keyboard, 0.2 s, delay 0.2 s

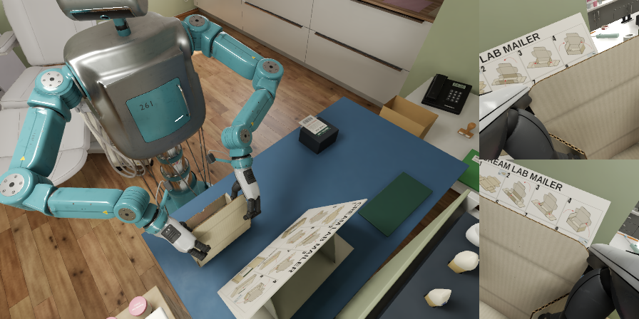R -158 737 307, 29 93 25, 65 0 -76, 44, tips 14 16 124, 21 76 125, 4 73 125. L -39 737 406, -28 93 -24, -65 0 76, 45, tips 14 -15 124, 20 -76 125, 4 -74 125. Base. Camera 898, -5 77 63, 100 6 0

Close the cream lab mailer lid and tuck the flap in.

R> a10 s3 z7 thumb 0 2 0 L> d5 r1 w9 z8
